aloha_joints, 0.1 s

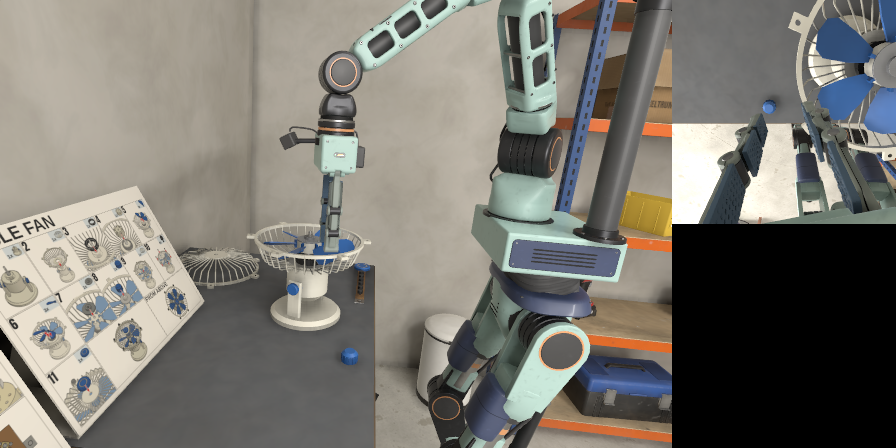R joints -54 27 -31 107 17 51 -1, 435 223 233, 0 -1 -100, 27 -96 0, 44. Torso joints 427. Base. Camera 369 941 449, 7 -96 -26, -99 -10 7
[-0.940, 0.468, -0.541, 1.867, 0.299, 0.894, -0.016, 0.32, 0.427, 0.000, 0.000, 0.000]

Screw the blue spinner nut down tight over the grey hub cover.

[-0.911, 0.506, -0.399, 1.924, 0.268, 0.777, -0.315, 0.32, 0.427, 0.000, 0.000, 0.000]
